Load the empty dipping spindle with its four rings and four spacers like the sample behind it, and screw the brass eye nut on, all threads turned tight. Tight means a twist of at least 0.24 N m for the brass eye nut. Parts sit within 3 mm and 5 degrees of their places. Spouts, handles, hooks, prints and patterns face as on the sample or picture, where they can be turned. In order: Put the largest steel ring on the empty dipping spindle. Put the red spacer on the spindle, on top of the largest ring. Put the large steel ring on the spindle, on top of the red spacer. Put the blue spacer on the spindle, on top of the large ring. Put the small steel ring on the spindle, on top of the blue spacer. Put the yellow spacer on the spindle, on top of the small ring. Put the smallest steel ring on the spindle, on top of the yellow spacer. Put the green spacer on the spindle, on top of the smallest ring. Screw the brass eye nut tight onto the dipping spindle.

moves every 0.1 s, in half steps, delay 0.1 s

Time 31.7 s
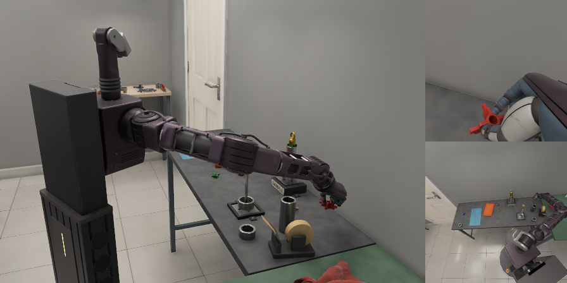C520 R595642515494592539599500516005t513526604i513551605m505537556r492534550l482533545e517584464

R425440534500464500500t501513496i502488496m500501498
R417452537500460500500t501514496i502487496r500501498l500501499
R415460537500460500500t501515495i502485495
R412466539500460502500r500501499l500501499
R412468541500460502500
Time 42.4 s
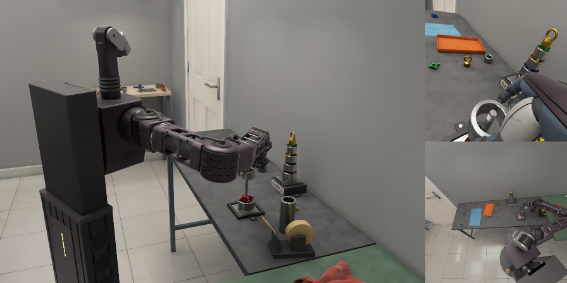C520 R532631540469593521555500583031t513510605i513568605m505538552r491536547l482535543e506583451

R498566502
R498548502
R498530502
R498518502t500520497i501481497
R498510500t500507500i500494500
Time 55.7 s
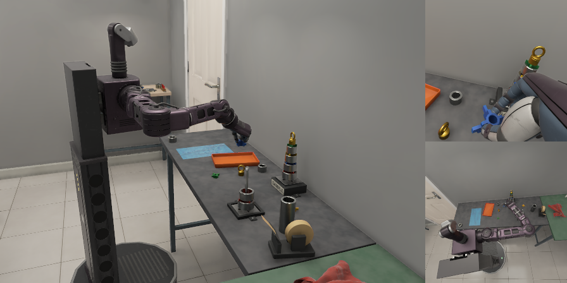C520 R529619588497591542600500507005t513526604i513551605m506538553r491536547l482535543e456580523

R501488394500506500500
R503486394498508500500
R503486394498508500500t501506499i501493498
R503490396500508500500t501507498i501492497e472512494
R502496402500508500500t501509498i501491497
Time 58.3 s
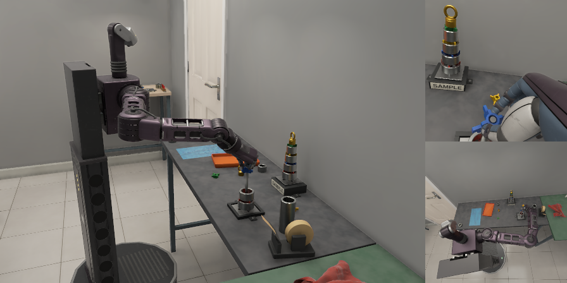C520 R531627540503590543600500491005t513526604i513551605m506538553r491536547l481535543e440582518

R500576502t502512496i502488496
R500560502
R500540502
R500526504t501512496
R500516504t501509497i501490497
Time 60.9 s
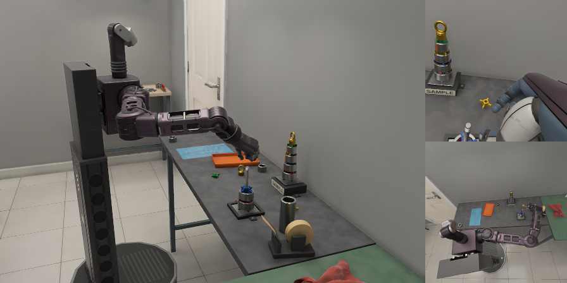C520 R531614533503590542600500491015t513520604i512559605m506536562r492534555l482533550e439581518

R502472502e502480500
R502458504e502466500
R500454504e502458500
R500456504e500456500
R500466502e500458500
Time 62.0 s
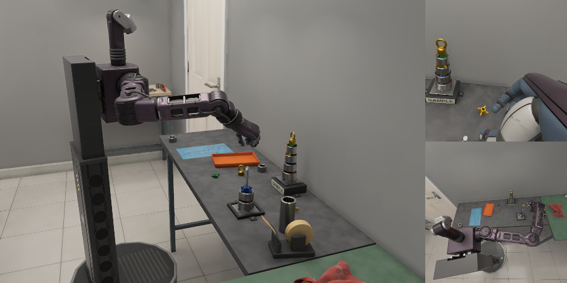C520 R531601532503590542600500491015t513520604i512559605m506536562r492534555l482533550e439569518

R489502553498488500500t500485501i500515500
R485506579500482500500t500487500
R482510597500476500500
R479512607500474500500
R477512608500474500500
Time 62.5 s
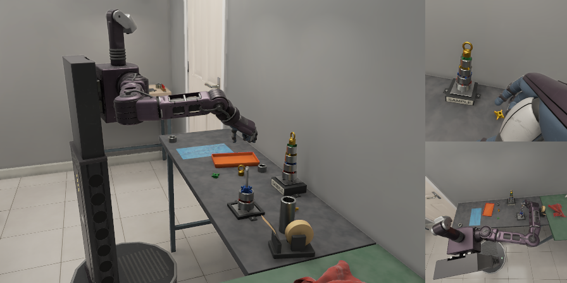C520 R527603547498591542600500504036t513506605i512573606m506536562r492534555l482533550e439569518

R477512610500474500500
R479512609500474500500
R479512609500472500500e538504507
R479512607500472500500e543508510
R479512609500474500500
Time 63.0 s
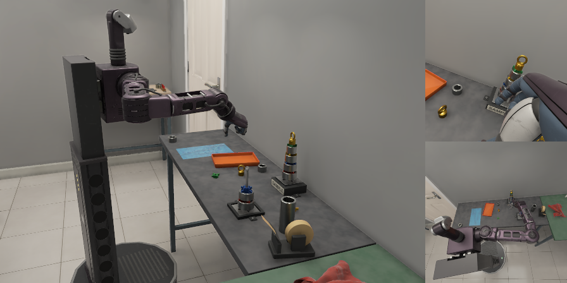C520 R521606576488591539596500528037t513506604i512574605m506536562r492534555l482533550e445568520

R477512608500474500500
R475512608500474500500
R473514606500474500500
R471516606500474500500
R467518606500474498500
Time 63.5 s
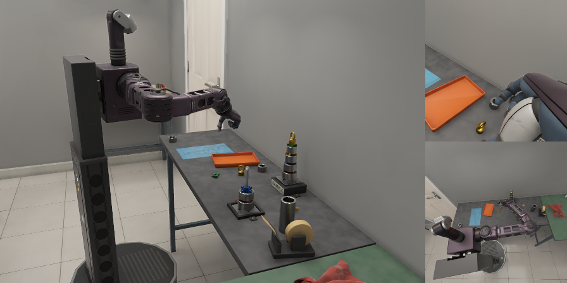C520 R514610604479591535586500551037t513506604i512574605m506536562r492534555l482533550e461569525

R465518603500474498500
R463518603500474500500
R461520603500474500500
R459520601500476500500e569510564
R455522601500476500500e566510572
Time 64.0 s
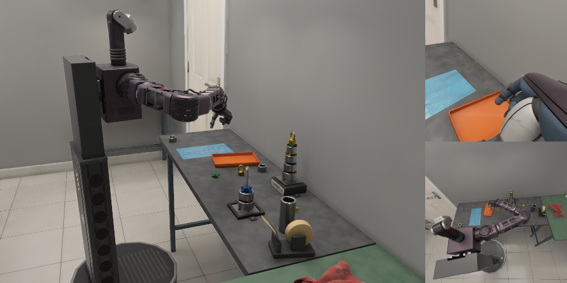C520 R505615631472592529571500570037t513506604i512574605m506536562r492534555l482533550e480572538

R454522598500476498500e562514579
R452524596500476498500e555518583
R450524594500476500500e550516593
R446524596500476500500e544522596
R444526594500476498500e536526597
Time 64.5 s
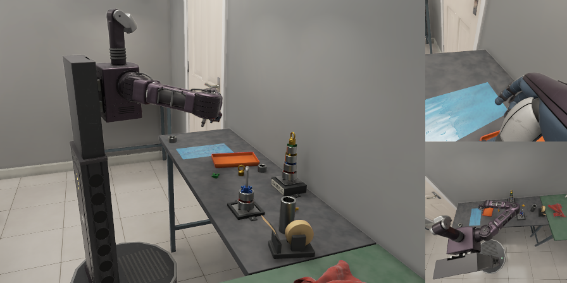C520 R492622657467592521554500584037t513506604i512574605m506536562r492534555l482533550e497576561

R442526591500476498500e528526599
R442528589500476500500e520524600
R440528589500476500500e511524603
R438528589500478498500e503526603
R438528587502478498500e495524602
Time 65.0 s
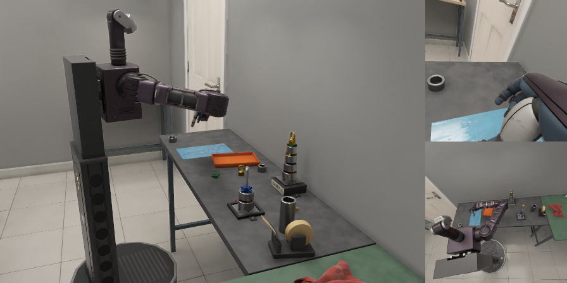C520 R479628679463592513535500594037t513506604i512574605m506536562r492534555l482533550e503582589

R441528585502478498500
R440528587500478500500
R438528589500476500500
R438528589500476498500
R441530585500478498500
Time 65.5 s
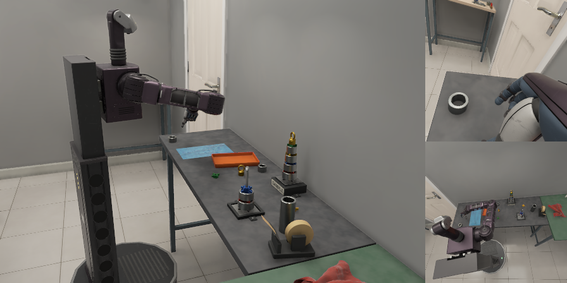C520 R461637705461592504512500599037t513506604i512574605m506536562r492534555l482533550e499588617

R447536576500474498500
R455542562502472498500
R469546538502472500500
R483542515502476500500e464544523
R494526503502486498500e479532508
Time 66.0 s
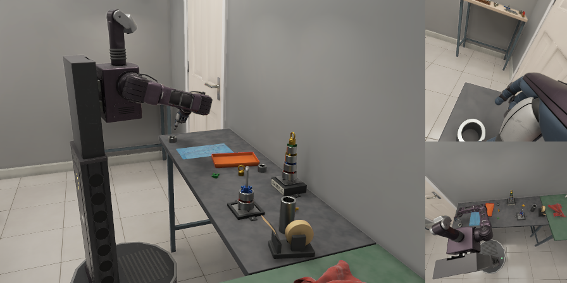C520 R448647722462592495487500599037t513506604i512574605m506536562r492534555l482533550e486596638

hold
hold
R500498498500500500500
hold
R498500500
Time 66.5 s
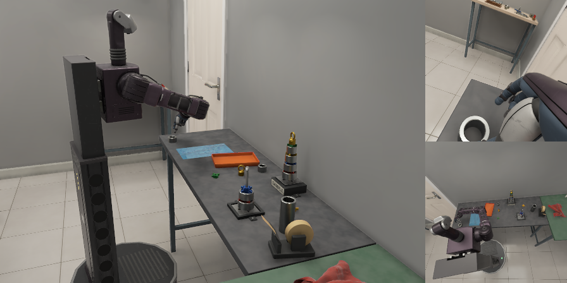C520 R448651723463593493481500598037t513506604i512574605m506536562r492534555l482533550e483600639

R496502500
R492516499
R486532497
R482542496
R484544497t500506500i500496500
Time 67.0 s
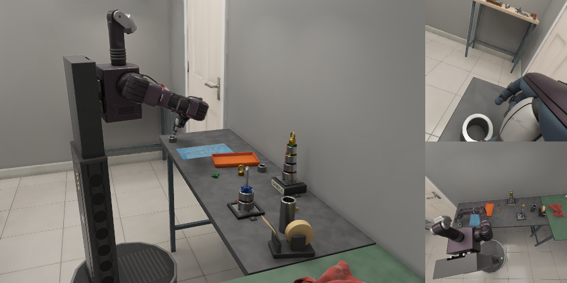C520 R446654722463593493481500598037t513506604i512574605m506536562r492534555l482533550e482602639

R490536497
R496524498i500496500
R500512500t500499500i500495500
R498506500
Ri500495500
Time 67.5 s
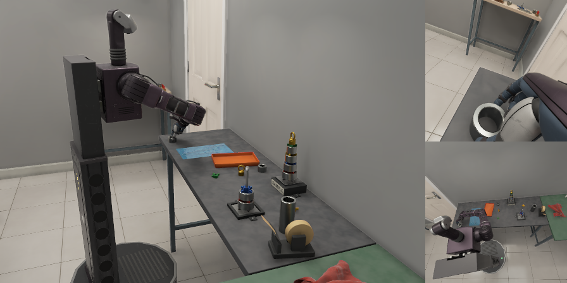C520 R445662722463593493481500598030t513510604i513569605m506536562r492534555l482533550e479606639

Ri500495500
R500500500i500494500
Rt500507500i501494499
Rt501516498i502487497m500500498r500500498l500500498
Rt501525496i502480495m500500497
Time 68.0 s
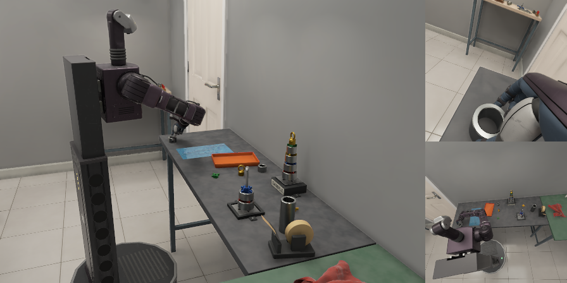C520 R444663722463593493481500598028t513509605i513563605m506536562r492534555l482533550e479607639

R498496500i502480495r500500498
R498474498t502525495i503477494m500500497r500500498l501500498
R502452494500502500500t502524495r500500498
R518438473500510500500m500500497r500500498l500500498
R536434449500518500500r500500498l500500498
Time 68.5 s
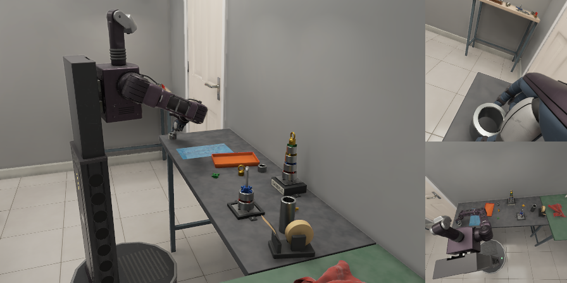C520 R445656721463593493482500598026t513511604i513563606m506536557r492534552l483533547e481604638

R552446428500524500500
R559460419500528500500i502476493m500500498r500500498l500500498
R559468415500530500500
R560472413498530500500
R561472415498530502500m500501499r500501498l500501499
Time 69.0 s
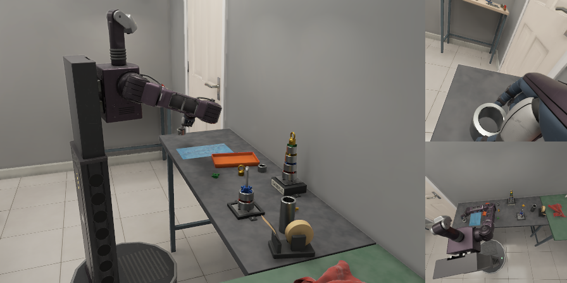C520 R460644701463593503507499600026t513511604i512563605m506536554r492534549l482533544e496597616

R561472415500530502500
R561472415500530500500
R559472415498530500500
R557472417498530500500
R557472415498528500500e490468401
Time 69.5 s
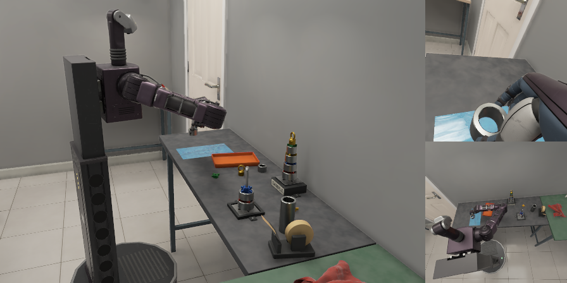C520 R477637678465593513535500594026t513511604i512563605m506537553r492535547l482534543e501593587

R556474412500528500500e482464400
R554474412500530500500m500501499r500501499l500501499
R552474412498530500500
R550476408498530500500
R546476408500530500500
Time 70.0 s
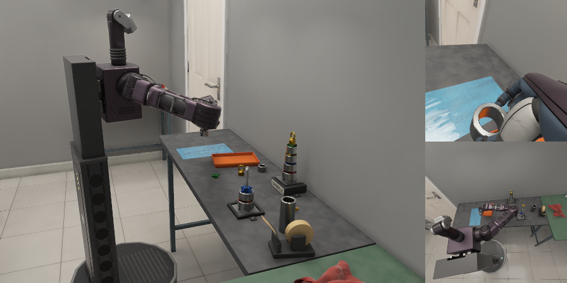C520 R493630654470593522559500580027t513511604i512563605m506538553r492536547l481535542e495585561

R544478407500530500500
R544478403500530500500
R542478403498530500500
R538480403498530500500
R534480403500530500500
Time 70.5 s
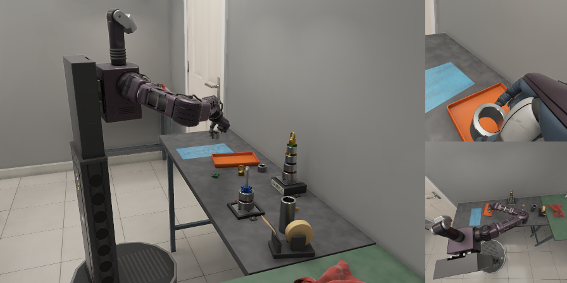C520 R505624628477593530580500561027t513511604i512563605m506538552r492536547l481535542e480576539

R532482400500530500500
R532484400498528500500
R531484398498528500500e431472462
R529484398500530500500e430476468
R525486398500530500500e432478472
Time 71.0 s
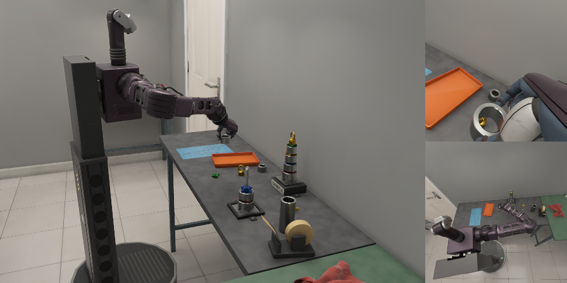C520 R515620601486593535593500537027t513511604i512563605m506538552r492536547l481535542e461567525

R523486398500528500500
R523486398498528500500
R525486398498528500500
R525486398498530500500
R525486398500530500500
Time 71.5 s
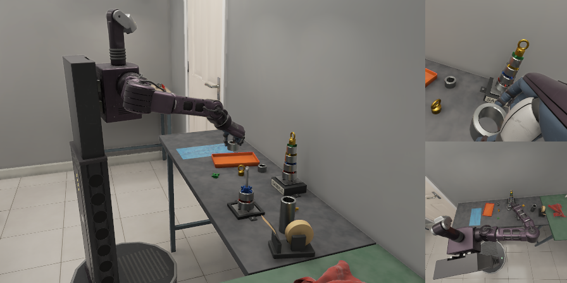C520 R522617573496593537599500511027t513511604i512563605m506538552r492536547l481535542e446561520

R523486398500528500500e474498496
R523488400498528500500e478502496
R524494410498532500500
R520504425498534500500
R516510447500532500500
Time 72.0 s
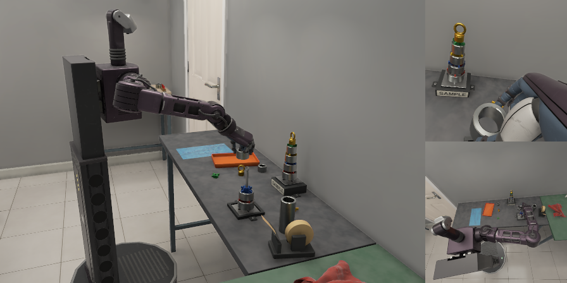C520 R529615546506593537599500483027t513511604i512563605m506538552r492536547l481535542e439559519

R513512469500526500500
R507510487498514500500
hold
hold
hold
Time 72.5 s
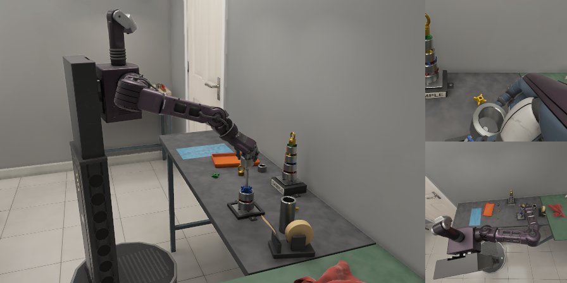C520 R531617540512593536595500468027t513511604i512563605m506538552r492536547l481535542e440558519

R502524502500502500500
R504552502
R504574502
R500582502
R498570502
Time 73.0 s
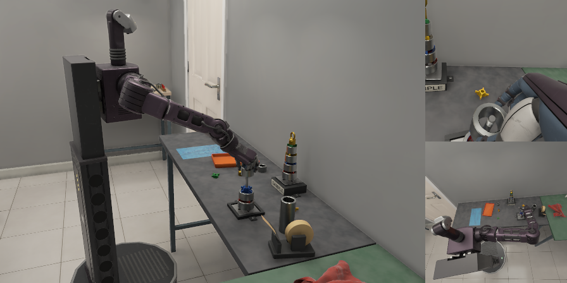C520 R532629540512593536595500468027t513511604i512563605m506538552r492536547l481535542e443560520

R498550504
R500532504
R500520504t502518497i502482496
R498510502t501506499i501494499
R498504502t500499500i500501500
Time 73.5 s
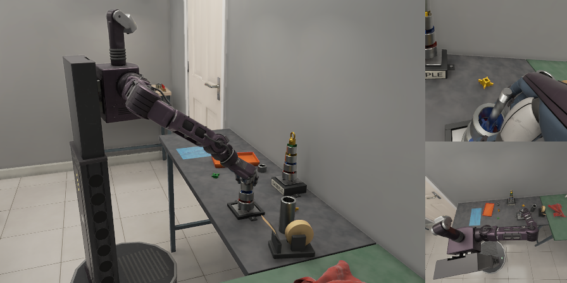C520 R532641540512593536595500468027t513511604i512563605m506538552r492536547l481535542e449564521

Rt500497500i500503500
Rt500495500i500505500
Rt500494500i500508500m500499504r500499501l500499503
Rt500498500m500499505r500499505l501497503
R500498502t500501500i501503500m500500505r500499504l500499504
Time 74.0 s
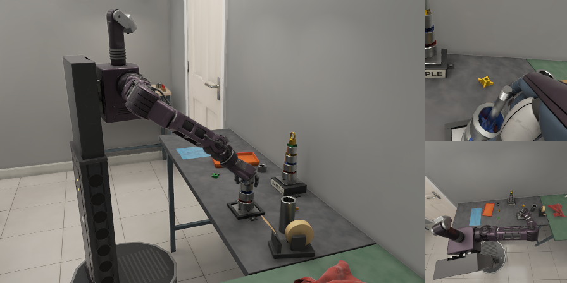C520 R532641540512593536595500468037t513505604i512571606m506537555r492535547l481535544e449564521

R498482498m500500505r500499506l501498503
R497464494i500499500m500500504e484488497
R493442489m500499504r500500504l501499502e474478496
R491424485r500500502e466474495
R491416485l500500501e462478495
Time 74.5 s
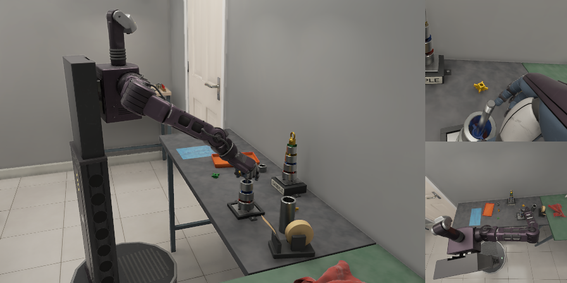C520 R531631537512593535595500467035t513506604i512572605m506537562r492534555l482532548e445561520

R493418485l500500501
R495434488
R497452492
R498474496l500501501
hold
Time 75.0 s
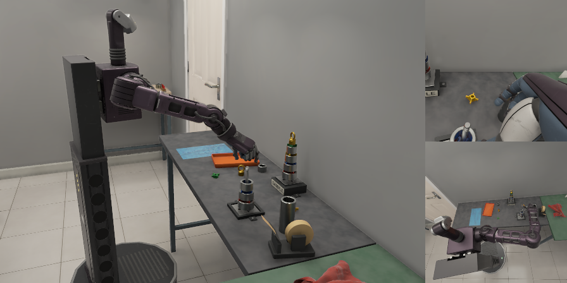C520 R529614533512593535595500467035t513506604i512572605m506536562r492534555l482532549e437557519

hold
R500500504
hold
Re496524496
Re493542493
Re496542496
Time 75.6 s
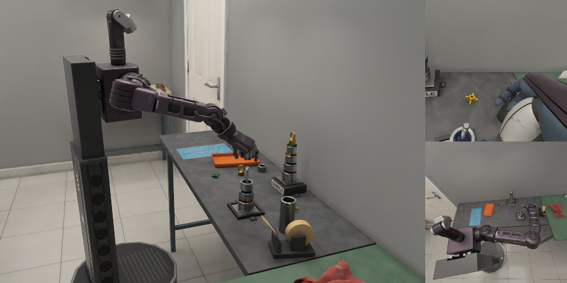C520 R529614533512593536595500467035t513506604i512572605m506536562r492534555l482533550e436558519

Re496544496
Re496548496
hold
hold
hold
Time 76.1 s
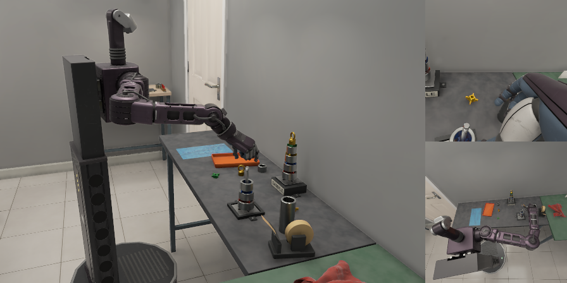C520 R529614533512593536595500467035t513506604i512572605m506536562r492534555l482533550e435569518

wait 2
R522508506498508500500t500512500i500489500
R547520510496516502500
R573536512492524505500t500502500i500499500
R589548516490532505500t500510498i501491498m500500499r500500499l500500499
R595556516490534505500t500501500i501496500m499500500r499500500l500499500
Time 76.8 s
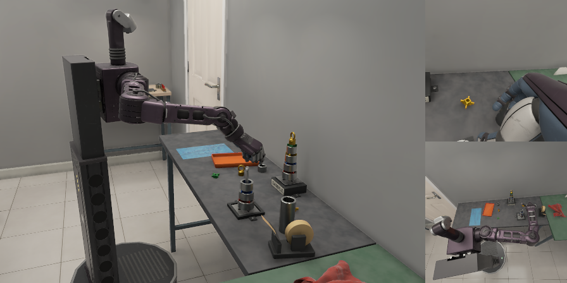C520 R538618534514594532591501458022t513516605i512563606m506536562r492534555l482533550e445568519

R593560516490534505500t500509499i501487498m500500499r500500499l500500499
R589566516490532505500t500498500i500501500m500500501r500500501l500500501
R583570513492530505500t500499500
R573572512492528503500
R559572511492524503500
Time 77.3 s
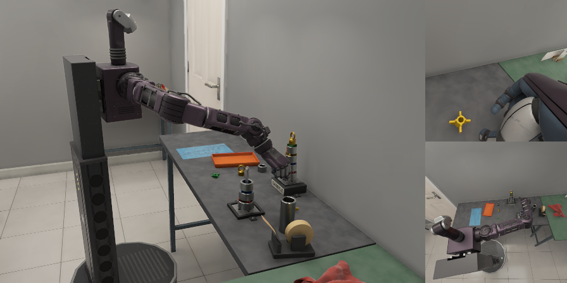C520 R563635537516597520574501433015t513519604i513558605m505536563r492534555l482533550e474572533

R536566507494518501500
R514556505496512502500
R500532502
hold
hold
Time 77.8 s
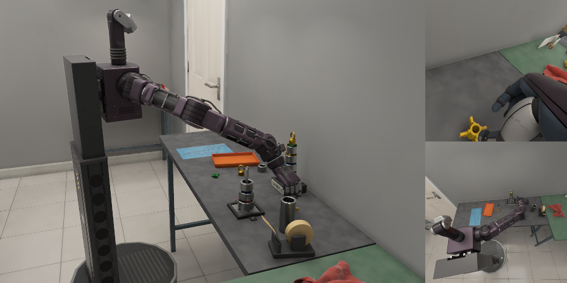C520 R572651539516598513564500423017t513519604i513559605m505536563r492534556l482533551e487580547

R498498502
R500502502
R502516504
R503530506e514516523
R503542506e517522532
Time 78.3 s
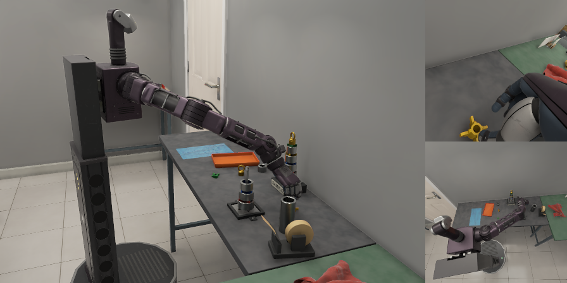C520 R572653539516598513564500423017t513519604i513559605m505536563r492534556l482533551e488581548

R503544506t500504500i500497500
R502534504500502500500
R498522502t500504500
R496510502t500503500i500497500
R496504500t500503500
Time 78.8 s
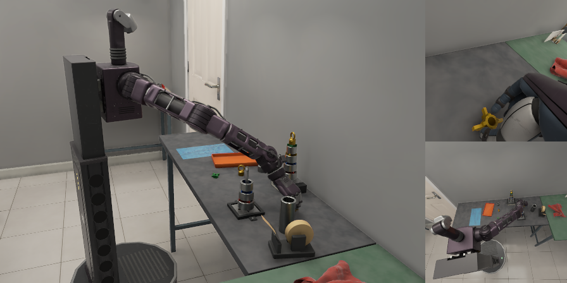C520 R573663540516598513564500423012t513522604i513557605m505536563r492534556l482533551e491587555

R498500502t500503500i500497500
Rt500503500i500497500
Rt500503500
Rt500499500i500501500
Rt500504499i500496499m500500499r500500499l500500499
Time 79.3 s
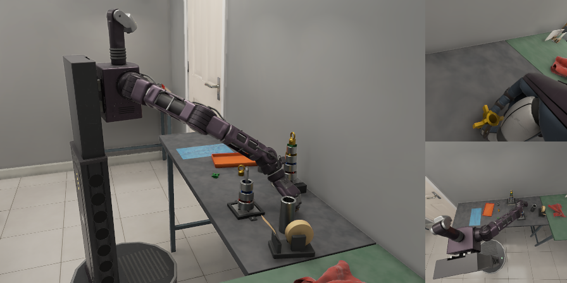C520 R573663540516598513564500423007t513525604i513554605m505536563r492534556l482533551e491588555

Rt500505498i500494498m500500497r500500497l501500498
R496498502
R494496499m500500497l501500498
R494496499t501506499m500500497r500500498l500500498
Rr500500498l500500498
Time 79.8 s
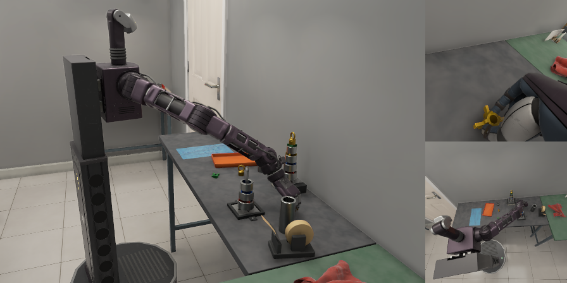C520 R573663539516598513564500423006t513526604i513553604m506537560r492534553l483533548e491588555

Ri501495499m500500497r500500498l500500498
Rt500506499r500500498l500500498
Rt500506498i501493498m500500497r500500498
Rt500507498r500501498l500501498
R498484502
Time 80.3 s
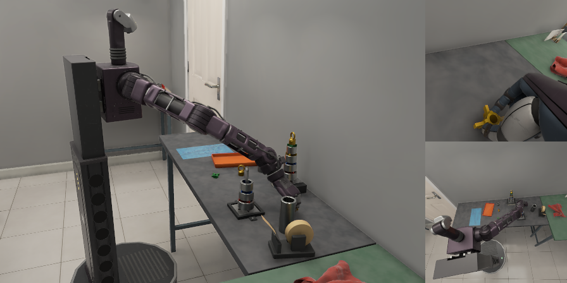C520 R573663539516598513564500423005t513527604i513553605m506537556r492533550l482533545e491587555

R498460502m500501498r500501499
R496432502i501493498r499501499l500501499
R496406502i501492498
R490394495500494500500t501508498r500501499
R481396484500484500500t501510497i502490497r500501499
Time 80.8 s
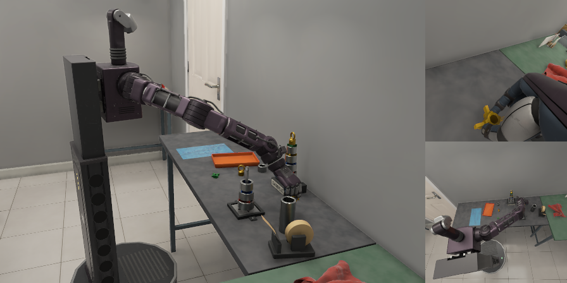C520 R573650539516598513564500423005t513527604i513552605m506538553r491535548l482535543e488580548

R470412471500476500500t501512496i502489496
R461434463500468500500t501513496i502487496
R457452460502464500500
R455462464502462500500
R456466474500462500500
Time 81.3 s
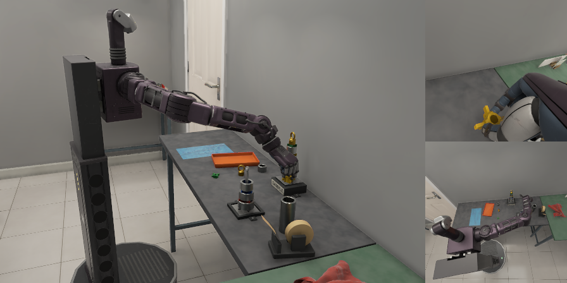C520 R565629532512598516580500440004t513528604i513552605m506538553r492536547l482535543e474571533

R455468484500462500500
R456470492500462500500
R456472500500462500500
R455474510500462500500
R454476520500460500500
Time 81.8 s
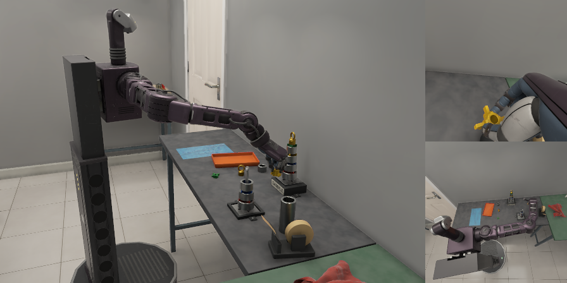C520 R553621527506598520596500470004t513528604i513552605m506538553r492536547l482535543e461569525

R455478528500460500500
R457480537500462502500
R454482544500462502500
R454486548500462500500
R452496540500466500500
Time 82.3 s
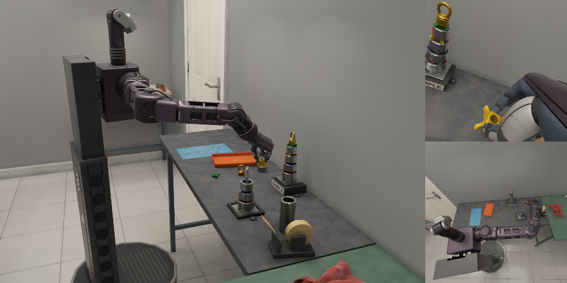C520 R541616535499598520600500506004t513528604i513552605m506538553r492536547l482535543e452568521

R452512524502470500500
R463516509502480502500
R482510502
hold
hold
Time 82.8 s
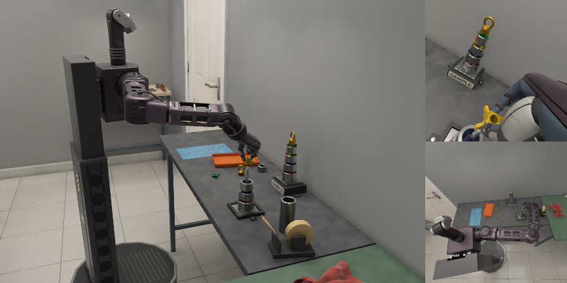C520 R531617540494598520596500528004t513528604i513552605m506538553r492536547l482535543e445569520

hold
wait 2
R502500502
hold
R502500502
hold
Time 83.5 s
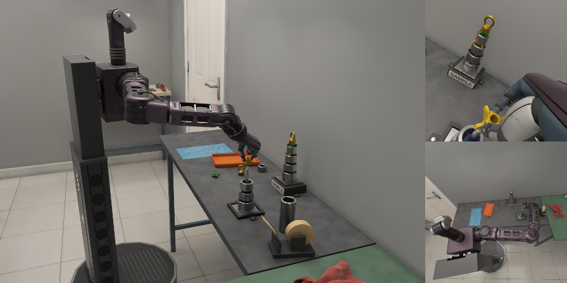C520 R531617540494598520596500527004t513528604i513552605m506538553r492536547l482535543e446569520

hold
R498508506
R497518508
R498522506500502500500
R500526504
R500542502
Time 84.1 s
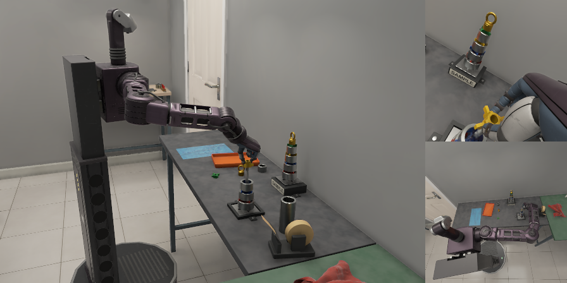C520 R531621540494598520596500527004t513528604i513552605m506538553r492536547l482535543e446569520

R500558502
R500554502
R500542502
R498528502
R498518502t501509497i502490497
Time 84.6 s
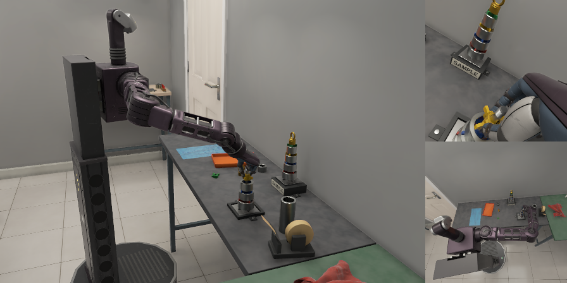C520 R531633540494598521596500527004t513528604i513552605m506538553r492536547l482535543e448571520

R500510504t500503499i500497499
R500506504t500499500i500501500
Rt500497500i500503500
Rt500496500i500504500
hold
